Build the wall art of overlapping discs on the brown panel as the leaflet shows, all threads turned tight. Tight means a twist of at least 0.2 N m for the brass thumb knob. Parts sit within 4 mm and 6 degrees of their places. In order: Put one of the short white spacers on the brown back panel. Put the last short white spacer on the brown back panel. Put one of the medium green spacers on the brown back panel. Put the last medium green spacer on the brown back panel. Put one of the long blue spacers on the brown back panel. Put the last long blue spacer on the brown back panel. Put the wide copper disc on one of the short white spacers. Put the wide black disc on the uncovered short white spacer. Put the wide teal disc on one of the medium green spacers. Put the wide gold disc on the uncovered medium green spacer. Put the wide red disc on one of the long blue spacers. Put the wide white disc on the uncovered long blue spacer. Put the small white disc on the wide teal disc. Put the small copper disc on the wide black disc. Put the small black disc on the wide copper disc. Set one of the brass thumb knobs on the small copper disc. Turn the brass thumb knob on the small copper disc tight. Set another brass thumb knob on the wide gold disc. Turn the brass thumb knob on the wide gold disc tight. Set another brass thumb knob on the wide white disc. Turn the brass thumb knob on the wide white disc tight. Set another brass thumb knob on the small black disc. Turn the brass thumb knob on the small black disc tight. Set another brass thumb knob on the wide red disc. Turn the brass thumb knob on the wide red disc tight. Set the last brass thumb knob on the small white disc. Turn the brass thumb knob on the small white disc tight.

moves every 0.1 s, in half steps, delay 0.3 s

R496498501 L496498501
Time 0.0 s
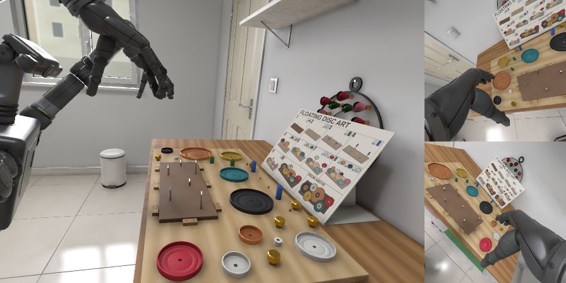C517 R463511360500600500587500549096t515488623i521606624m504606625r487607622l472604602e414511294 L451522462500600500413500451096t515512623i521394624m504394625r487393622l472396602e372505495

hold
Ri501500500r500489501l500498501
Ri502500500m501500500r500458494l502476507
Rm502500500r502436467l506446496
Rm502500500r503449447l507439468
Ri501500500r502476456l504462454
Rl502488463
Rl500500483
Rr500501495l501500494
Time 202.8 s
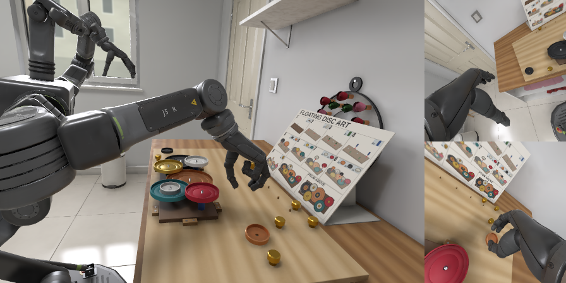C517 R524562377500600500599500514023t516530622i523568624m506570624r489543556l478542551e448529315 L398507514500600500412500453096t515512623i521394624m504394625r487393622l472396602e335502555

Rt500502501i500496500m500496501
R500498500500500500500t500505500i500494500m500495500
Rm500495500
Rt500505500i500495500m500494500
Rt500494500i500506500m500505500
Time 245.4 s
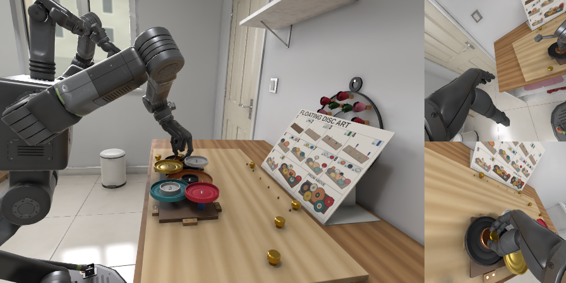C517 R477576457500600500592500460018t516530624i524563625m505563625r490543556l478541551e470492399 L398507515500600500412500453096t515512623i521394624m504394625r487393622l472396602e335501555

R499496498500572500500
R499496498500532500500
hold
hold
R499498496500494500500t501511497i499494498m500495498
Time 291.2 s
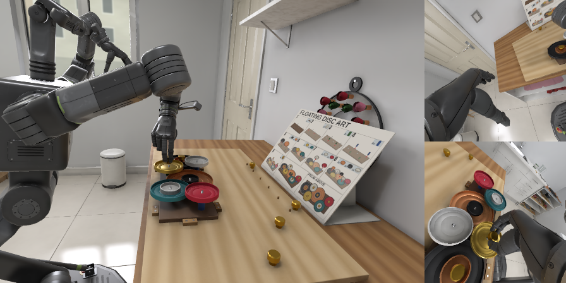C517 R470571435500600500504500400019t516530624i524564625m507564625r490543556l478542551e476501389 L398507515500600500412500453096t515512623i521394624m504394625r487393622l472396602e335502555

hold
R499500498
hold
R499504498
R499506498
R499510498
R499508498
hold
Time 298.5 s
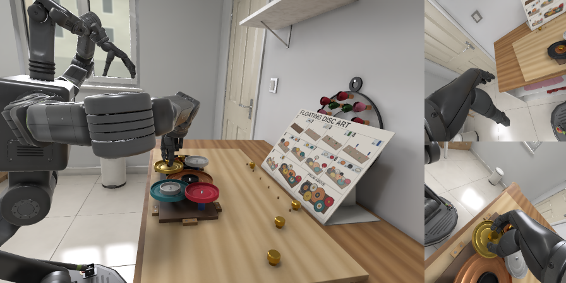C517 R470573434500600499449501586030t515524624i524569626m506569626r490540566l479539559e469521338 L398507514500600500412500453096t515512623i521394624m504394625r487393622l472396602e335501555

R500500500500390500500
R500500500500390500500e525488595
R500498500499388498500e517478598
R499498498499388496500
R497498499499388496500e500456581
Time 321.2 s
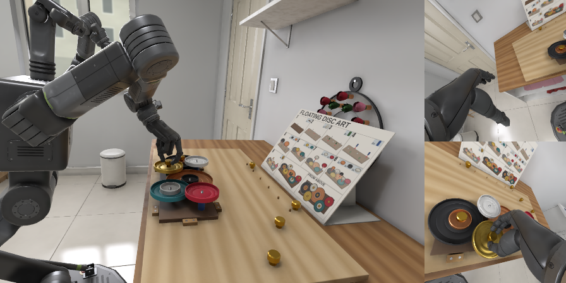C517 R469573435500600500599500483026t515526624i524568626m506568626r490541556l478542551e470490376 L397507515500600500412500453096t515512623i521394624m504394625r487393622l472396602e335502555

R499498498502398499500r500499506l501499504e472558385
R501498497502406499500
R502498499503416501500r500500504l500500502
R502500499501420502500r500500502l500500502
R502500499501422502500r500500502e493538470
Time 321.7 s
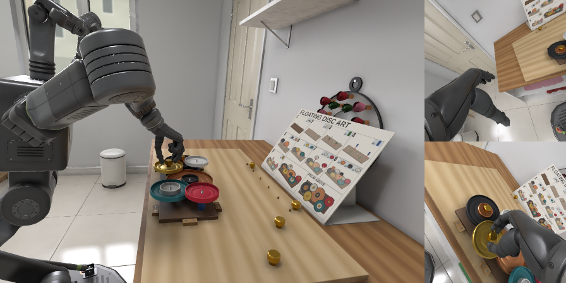C517 R469572435500600499572500570029t515525624i524569626m506569626r490540562l479540556e466501345 L398507514500600500412500453096t515512623i521394624m504394625r487393622l472396602e335502555

R503498501503424501500l500500502e505550483
R503498501503424501500e514558493
R502500499500420500500e525560510
R502500499500412500500e531550525 Le498500501
R500500500500402500500
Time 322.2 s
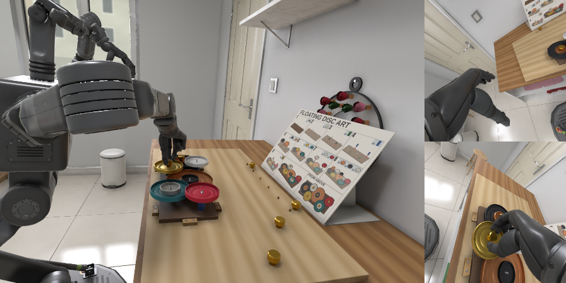C517 R469572435500600500510500600029t515525624i524569626m506569626r490540566l478539558e463512334 L398507514500600500412500453096t515512623i521394624m504394625r487393622l472396602e335502555

R500498500500396500500
R501498502500390500500
R501498502500388500500e543504587
R501498502500388500500
R500498500500390500500e532494597
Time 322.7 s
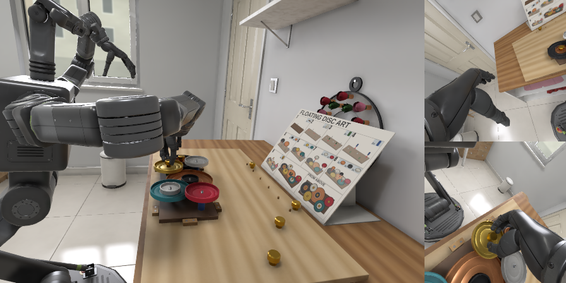C517 R470572434500600499434501575029t515525624i524569626m506569626r490540566l478539559e471523342 L398507514500600500412500453096t515512623i521394624m504394625r487393622l472396602e335502555

R498500501500388500500e524484600
R498500501499386498500
R500498500499388496500e510484586
R499500498499390496500e500456581
R499500498499390496500e489424573
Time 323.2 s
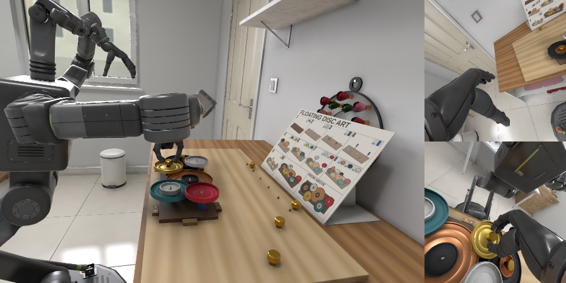C517 R470572435499600501401499485029t515525624i524569626m506569626r490540566l478539559e480523365 L398507515500600500412500453096t515512623i521394624m504394625r487393622l472396602e335502555

R499500498499388498500e479414563
R499502498499388498500e482442549
R499500498499390498500e485462535
R499500496500418500500
R500496496500460500500e494486507
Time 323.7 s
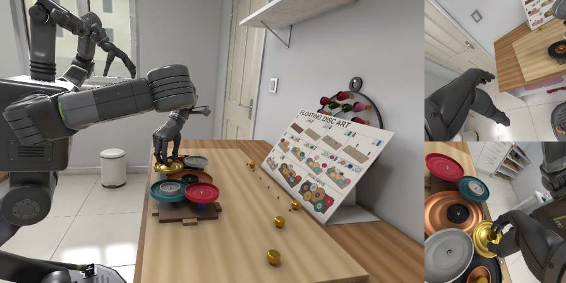C517 R470573435500600501457500410029t515525624i524569626m506569626r490540566l478539559e480510384 L398507515500600500412500453096t515512623i521394624m504394625r487393622l472396602e335502555

hold
hold
R500498500500500500500
hold
hold
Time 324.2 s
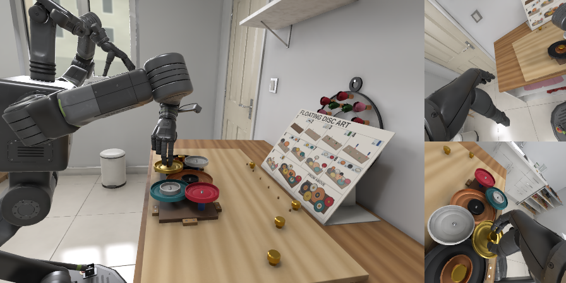C517 R470573435500600500503500400029t515525624i524569626m506569626r490540566l478539559e477505389 L398507515500600500412500453096t515512623i521394624m504394625r487393622l472396602e335502555

R499502496t500503500i500496500m500496500
R499502496500504500500t500504500i500494500m500495500
R499502496500512500500t500504500m501494500
R501500497500522500500t500504500i500494500m501494500
R501500497500542500500t500499500i500498499m500499499
R499498498500564500500t501507498i499496498m499496498r500500499e503506490
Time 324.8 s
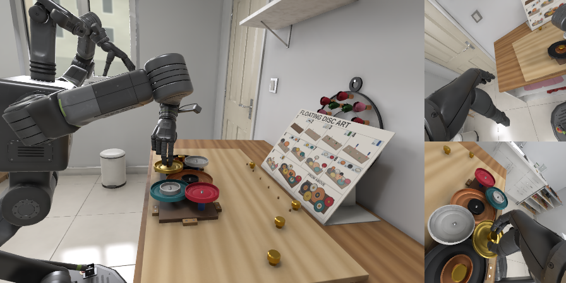C517 R470573435500600500503500400024t515527624i524566626m506566626r490540566l478539559e478505389 L398507515500600500412500453096t515512623i521394624m504394625r487393622l472396602e335502555

R499500498502586499500t502515495i499493497m499493496r500500497l501500498
R501498497502602499500t503520494i498490497m500491496e503504467
R501498497500610500500r500500497l501501497
R501498497500610500500t503516495m500492497r500500497e499502441
R500498496502610499500t503518494l501500498
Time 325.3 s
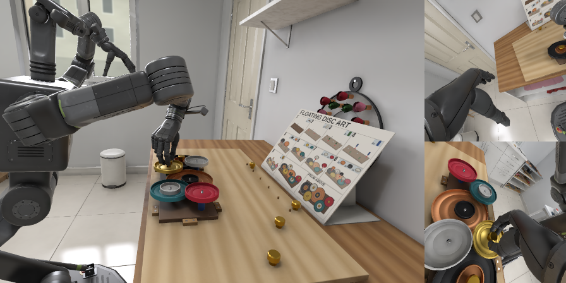C517 R470573435500600500460500409019t514529624i524563625m506563625r490540565l478539559e478507387 L398507515500600500412500453096t515512623i521394624m504394625r487393622l472396602e335502555

R500498496502610499500r500500497l500500498
R499498496503610501500m499491496l500500498
R499498496502610499500m499491497r500501497l500500498
R499498496502610499500
R499496496500610500500t504518495r500501498l500501498e469522399
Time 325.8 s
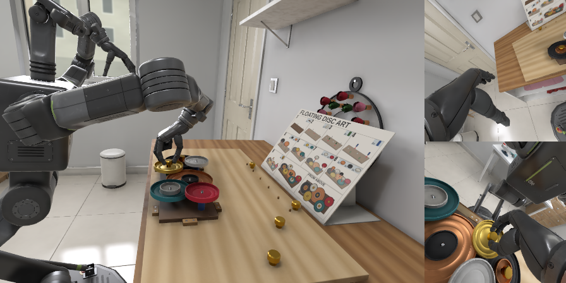C517 R470574435501600500402501482018t514530624i524563625m506563625r490540561l479540555e478509371 L398507515500600500412500453096t515512623i521394624m504394625r487393622l472396602e335502555

R499498496500610500500
R499498496502608499500e455500412
R497498497501600497500r500501499l500501499
R497498499501592497500
R497496499502570499500e470476471
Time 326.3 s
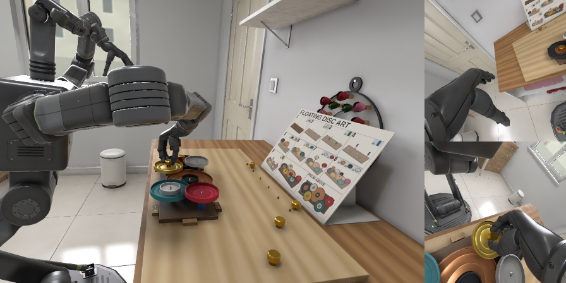C517 R470574435500600499430501572018t515530624i524564625m505563625r490541557l478541552e472513347 L398507515500600500412500453096t515512623i521394624m504394625r487393622l472396602e335502555

R497496499502536499500i499489497r499501499
hold
Rt503515495i499490497m500492497r500501499
R497498499499500498500t503512497i498493498m501494498
hold
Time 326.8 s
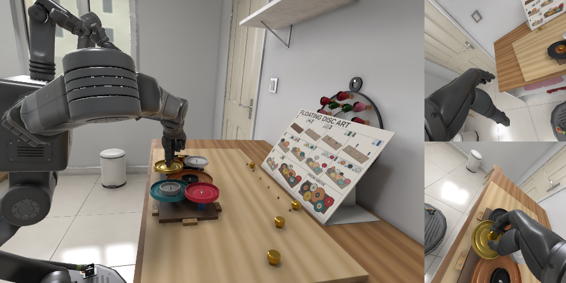C517 R470573435499600500491500600018t515530624i524564625m505563625r490542556l478542551e464509336 L398507514500600500412500453096t515512623i521394624m504394625r487393622l472396602e335502555

hold
R497498499500510500500t503514495i499491497m500493496e499504496
R497498499500520500500t504523492i498488496m499489495r500500501e498512488
R497498497500534500500t505531487i497483494m499485493e497518486
R497498499500542500500t505531487r499500500e498516490
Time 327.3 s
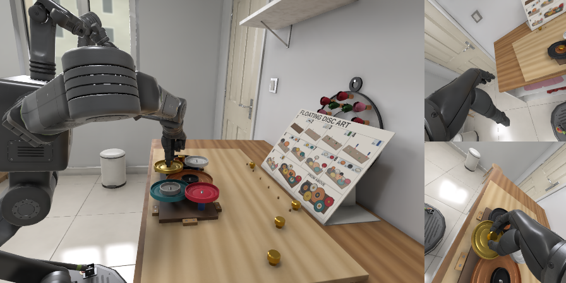C517 R470573435500600500491500600019t515529624i524563626m506563626r490543556l478542551e463508336 L398507515500600500412500453096t515512623i521394624m504394625r487393622l472396602e335502555

R497498499500540500500t506532487i497482494m499483493e500516496
R497496499500534500500e503520497
R499498498497548499500e510522505
R499498498497568499500
R497498499499582498500
